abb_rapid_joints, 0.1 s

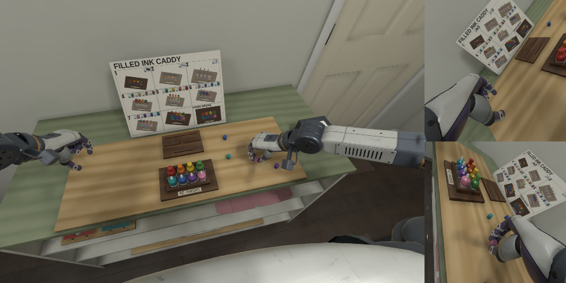R joints 50 73 -83 114 65 -27 2, 454 -257 852, 4 4 -100, 71 70 6, 7, tips 16 35 124, 24 56 125, 6 57 125, -10 40 60, -21 40 55. L joints 63 75 -75 118 64 -48 24, 501 292 964, 0 0 -100, -91 42 0, 25, tips 15 -19 125, 15 -74 125, 6 -43 74, -10 -40 66, -22 -39 59. Torso joints 745. Base. Camera 123 -16 1448, 59 -13 -80, -22 -98 0
T_ROB_R: MoveAbsJ [50.3,72.9,-82.6,114.2,64.5,-26.8,1.8], vmax, fine, tool0;
T_ROB_R: g_MoveTo 6.7;
T_ROB_R: Set_thumb [15.6,34.9,123.8];
T_ROB_R: Set_index [24.1,56.2,125.3];
T_ROB_R: Set_middle [6.5,57.0,124.9];
T_ROB_R: Set_ring [-9.6,40.3,60.3];
T_ROB_R: Set_little [-20.9,39.7,54.9];
T_ROB_L: MoveAbsJ [63.1,75.5,-75.4,118.0,64.5,-48.0,23.9], vmax, fine, tool0;
T_ROB_L: g_MoveTo 24.9;
T_ROB_L: Set_thumb [15.2,-18.9,124.7];
T_ROB_L: Set_index [14.8,-74.3,125.3];
T_ROB_L: Set_middle [6.4,-43.4,74.1];
T_ROB_L: Set_ring [-9.8,-40.3,65.6];
T_ROB_L: Set_little [-21.5,-39.3,59.3];
Set_torso [744.9];
Set_base [0.0,0.0,0.0];

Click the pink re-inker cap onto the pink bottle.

T_ROB_R: MoveAbsJ [53.9,75.1,-80.0,119.2,67.5,-32.5,2.8], vmax, fine, tool0;
T_ROB_R: g_MoveTo 0.0;
T_ROB_R: Set_thumb [16.5,47.9,119.8];
T_ROB_R: Set_index [22.1,49.2,123.3];
T_ROB_R: Set_middle [5.5,50.9,121.9];
T_ROB_R: Set_ring [-9.6,40.8,57.7];
T_ROB_R: Set_little [-20.7,39.7,53.6];
T_ROB_L: g_MoveTo 24.6;
T_ROB_L: Set_thumb [15.3,-18.8,124.7];
T_ROB_L: Set_index [14.7,-74.1,125.3];
T_ROB_L: Set_middle [6.4,-43.3,74.2];
T_ROB_L: Set_ring [-9.5,-40.2,65.2];
T_ROB_L: Set_little [-21.5,-39.5,59.3];
